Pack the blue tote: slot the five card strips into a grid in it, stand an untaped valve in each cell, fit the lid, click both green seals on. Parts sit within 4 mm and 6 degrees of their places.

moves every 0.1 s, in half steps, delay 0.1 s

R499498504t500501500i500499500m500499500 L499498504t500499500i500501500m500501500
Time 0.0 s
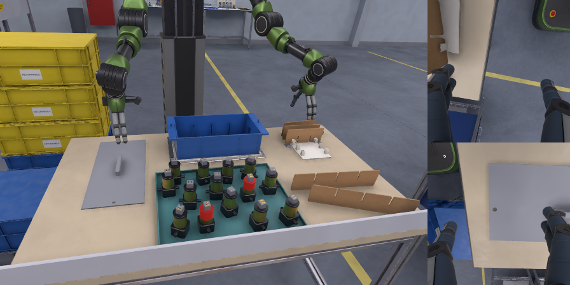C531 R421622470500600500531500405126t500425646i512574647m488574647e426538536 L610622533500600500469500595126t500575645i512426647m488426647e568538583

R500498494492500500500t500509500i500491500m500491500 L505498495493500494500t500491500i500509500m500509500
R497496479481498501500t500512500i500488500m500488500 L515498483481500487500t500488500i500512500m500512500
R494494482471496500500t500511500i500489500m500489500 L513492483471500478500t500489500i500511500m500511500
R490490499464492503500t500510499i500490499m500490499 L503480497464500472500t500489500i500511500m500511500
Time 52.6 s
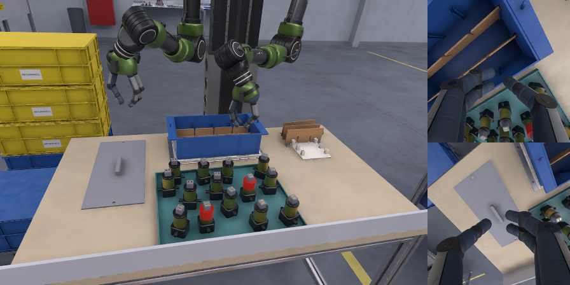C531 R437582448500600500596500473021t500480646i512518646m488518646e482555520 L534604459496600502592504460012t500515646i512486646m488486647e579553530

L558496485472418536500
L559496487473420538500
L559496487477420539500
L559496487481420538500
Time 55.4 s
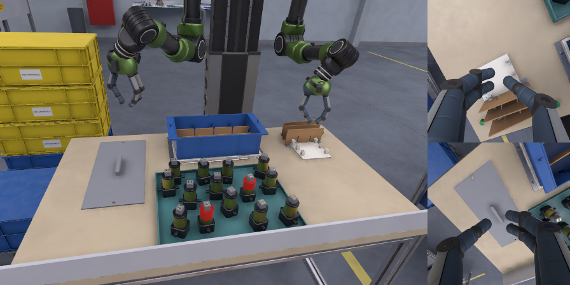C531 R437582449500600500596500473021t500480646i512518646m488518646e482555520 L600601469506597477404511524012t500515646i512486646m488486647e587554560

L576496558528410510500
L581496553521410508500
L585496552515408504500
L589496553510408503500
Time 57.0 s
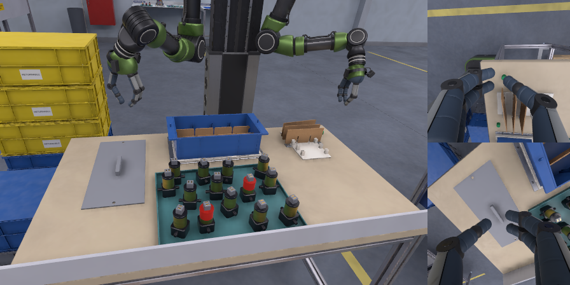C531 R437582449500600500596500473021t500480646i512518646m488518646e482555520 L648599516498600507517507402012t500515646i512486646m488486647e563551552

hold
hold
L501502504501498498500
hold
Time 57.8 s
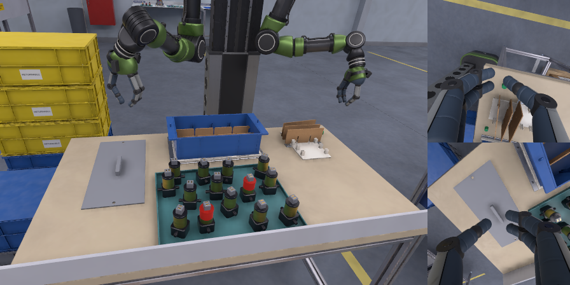C531 R437582449500600500596500473021t500480646i512518646m488518646e482555520 L650602519498600508530508405012t500515646i512486646m488486647e562550551

B505472500
B507458500
B509449500
B510444500
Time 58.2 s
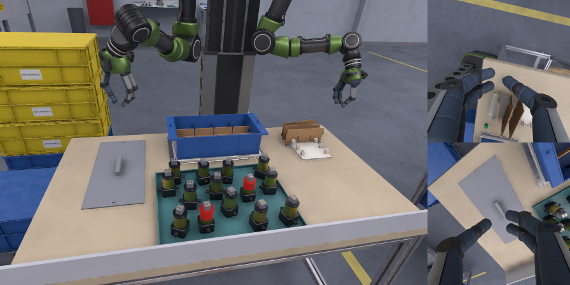C531 R427582445500600500596500473021t500480646i512518646m488518646e468555514 L639603515497600507530508405012t500515646i512486646m488486647e547550546

B510444500
B509449501
B507459501
B505473500
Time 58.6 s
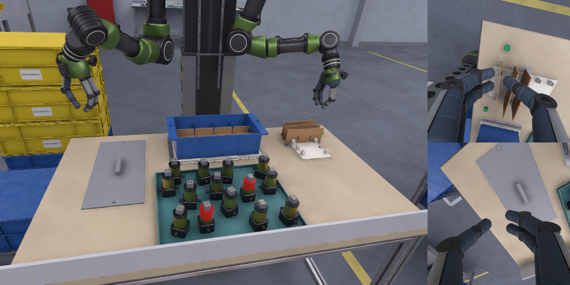C531 R403583435501600501596499473021t500480646i512518646m488518646e447555507 L615602506498600508530508405012t500515646i512486646m488486647e527550538

B502488499
hold
hold
hold
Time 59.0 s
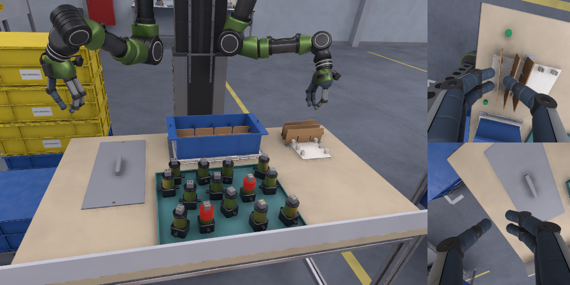C531 R399582434500600500596500473021t500480646i512518646m488518646e445555506 L612602505498600508530508405012t500515646i512486646m488486647e525551537

hold
hold
hold
L498498501
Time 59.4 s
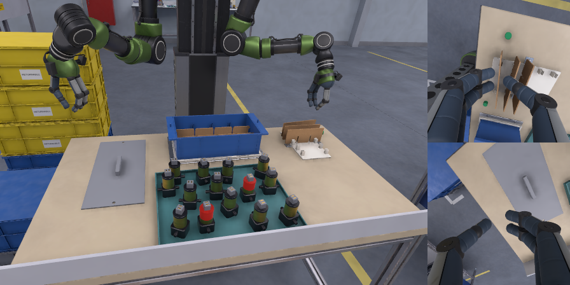C531 R399582434500600500596500473021t500480646i512518646m488518646e444555506 L612602505498600508530508405012t500515646i512486646m488486647e525550537

hold
hold
L505520505t500501500i500499500m500499500
L502540507
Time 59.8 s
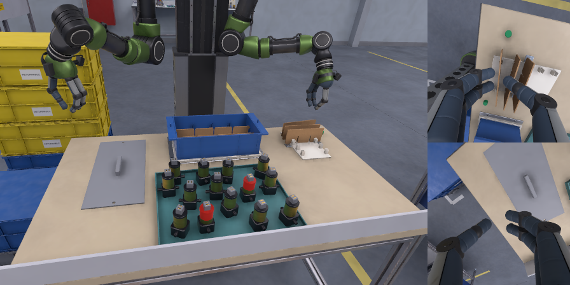C531 R399582434500600500596500473021t500480646i512518646m488518646e444555506 L612602505498600508530508405012t500515646i512486646m488486647e524550537

L502556507
L500558506
L500542506
L501524504
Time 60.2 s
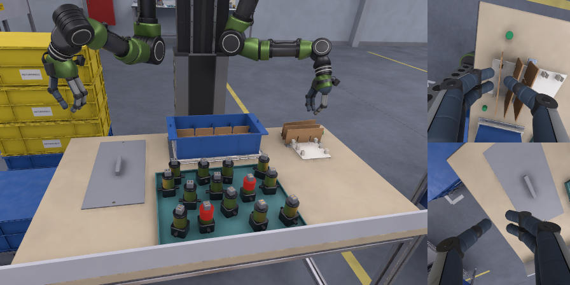C531 R399582434500600500596500473021t500480646i512518646m488518646e444555506 L612609506497600508530508405014t500516646i512485646m488486647e524550537

hold
hold
hold
hold
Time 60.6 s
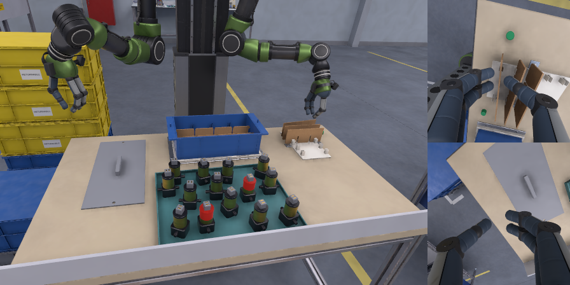C531 R399582434500600500596500473021t500480646i512518646m488518646e444555506 L612612506498600508530508405014t500516646i512485646m488485647e524550537

hold
L499500502
L498500501
hold
hold
L499500502
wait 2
L499514502
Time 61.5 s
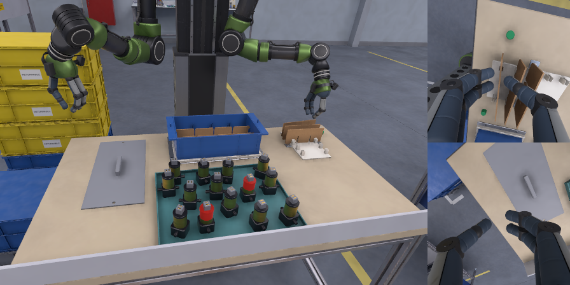C531 R399582434500600500596500473021t500480646i512518646m488518646e444555506 L612612506498600508530508405014t500516646i512485646m488485647e524550537

L499526502
L499538502
L499542502
L499540502
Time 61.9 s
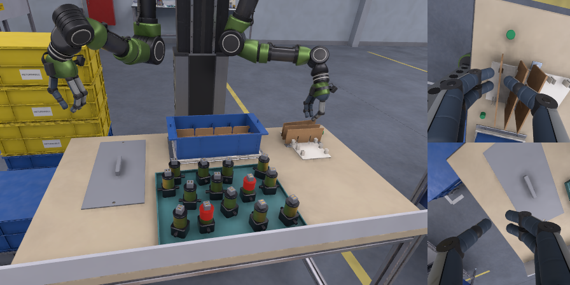C531 R399582434500600500596500473021t500480646i512518646m488518646e444555506 L612616506498600508530508405014t500516646i512485646m488485647e524550537

L499532502
L501520502
hold
hold
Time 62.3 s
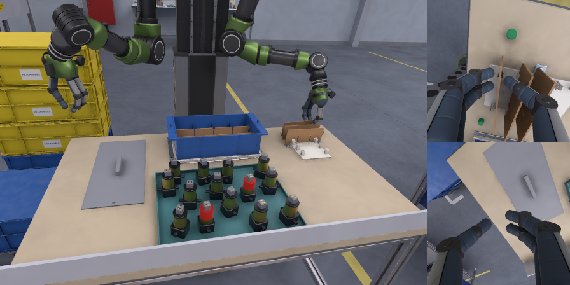C531 R399582434500600500596500473021t500480646i512518646m488518646e444555506 L612621506498600508530508405014t500516646i512485646m488485647e525551537

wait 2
Lt500494500i500504500m500505500
hold
Lt500494500i500505500m500505500
Lt500494500i500505500m500506500
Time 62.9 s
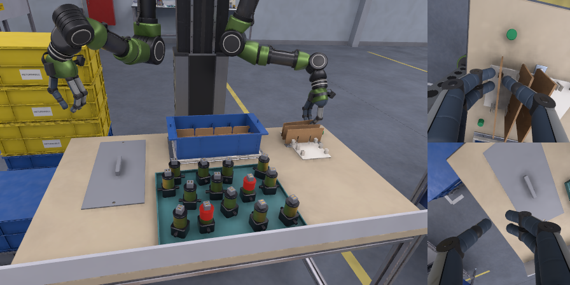C531 R399582434500600500596500473021t500480646i512518646m488518646e444555506 L612621506498600508530508405008t500512646i512487646m488488647e525551536

Lt500494500i500505500m500506500
Lt500499499i500505500
Li500505500m500501499
Lt500492496i500503498m500506497
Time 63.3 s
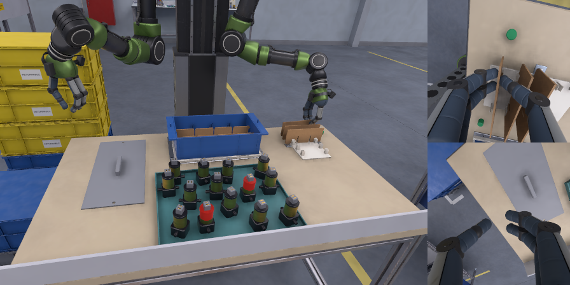C531 R399582434500600500596500473021t500480646i512518646m488518646e444555506 L612621506498600508530508405000t500509647i512492647m488492648e525551537

Lt500486494i500505497m500508496
Lt500483493i500507496m500511495
L499490502i500508496
L499470502t500486494i500509496
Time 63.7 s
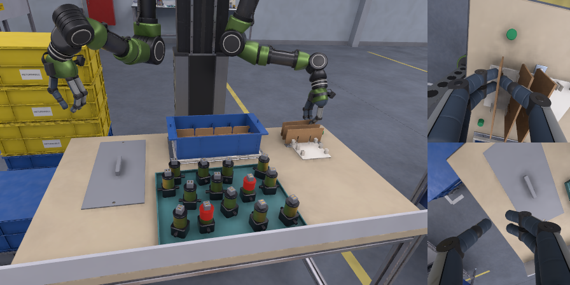C531 R399582434500600500596500473021t500480646i512518646m488518646e444555506 L612621506498600508530508405000t500507645i512493646m488492647e525551537

L500440500500502500500m500512495
L499408496
L490392475500514500500
L477390438499532502500
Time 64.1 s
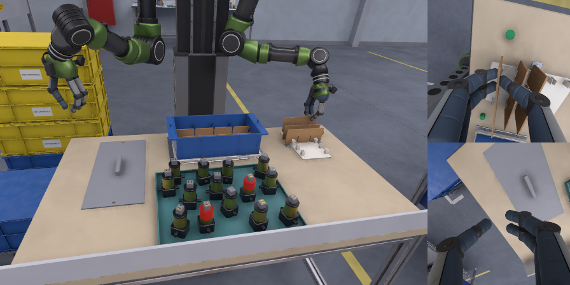C531 R399582434500600500596500473021t500480646i512518646m488518646e444555506 L612612505498600508529508405000t500507646i512492646m488492647e524550537

L463410399499550502500
L453440367499566502500
L447464351499574502500
L443478342499578502500
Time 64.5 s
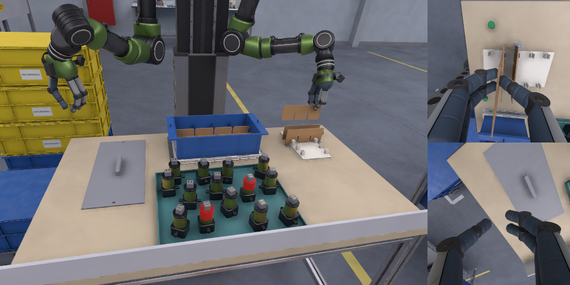C531 R399582434500600500596500473021t500480646i512518646m488518646e444555506 L608599493500600508508508401000t500507646i512492646m488492647e529551542

L437482340498580501500
L431484341498584501500
L416482351498586501500
L398480365498590501500
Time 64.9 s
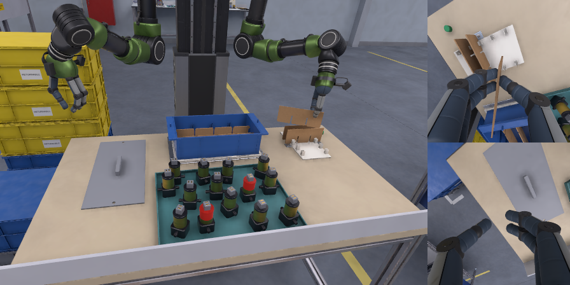C531 R399582434500600500596500473021t500480646i512518646m488518646e444555506 L597595465504600508460509409000t500507646i512492646m488492647e548555539

L375478394498588501500
L354476428499584502500
L340478470499576504500
L334478507499564504500
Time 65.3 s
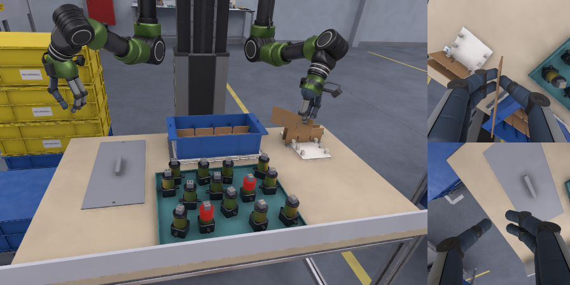C531 R399582434500600500596500473021t500480646i512518646m488518646e444555506 L578592448507600506423509437000t500507646i512492646m488492647e553556533

L334480538499554504500
L337480558499548502500
L341490567499544502500
L346504571499540502500
